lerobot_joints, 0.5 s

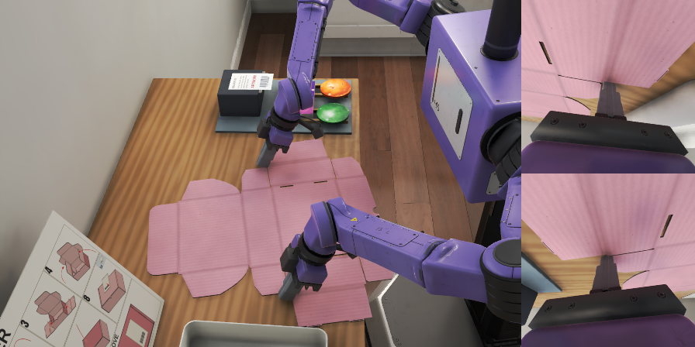R joints 111 40 56 116 -90 -70 101, 513 -135 18, 41 0 -91, -2 100 -1, 0. L joints 116 63 50 122 -94 -69 85, 506 259 18, 41 2 -91, -2 100 1, 0. Torso joints 658. Base. Camera 555 937 980, -2 -73 -68, -99 9 -7
{"right_j1.pos": 111.4, "right_j2.pos": 39.8, "right_j3.pos": 56.1, "right_j4.pos": 116.4, "right_j5.pos": -90.2, "right_j6.pos": -70.2, "right_j7.pos": 100.8, "right_grip.pos": 0, "left_j1.pos": 115.7, "left_j2.pos": 63.4, "left_j3.pos": 50.2, "left_j4.pos": 122.1, "left_j5.pos": -94.0, "left_j6.pos": -68.7, "left_j7.pos": 85.3, "left_grip.pos": 0, "t1.pos": 657.5, "forward.pos": 0.0, "left.pos": 0.0, "turn_left.pos": 0.0}

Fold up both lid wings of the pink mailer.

{"right_j1.pos": 112.3, "right_j2.pos": 41.6, "right_j3.pos": 56.3, "right_j4.pos": 115.3, "right_j5.pos": -88.5, "right_j6.pos": -69.3, "right_j7.pos": 97.1, "right_grip.pos": 0, "left_j1.pos": 116.8, "left_j2.pos": 64.3, "left_j3.pos": 50.4, "left_j4.pos": 120.3, "left_j5.pos": -91.6, "left_j6.pos": -68.5, "left_j7.pos": 81.5, "left_grip.pos": 0, "t1.pos": 657.5, "forward.pos": -0.2, "left.pos": 0.0, "turn_left.pos": 0.0}
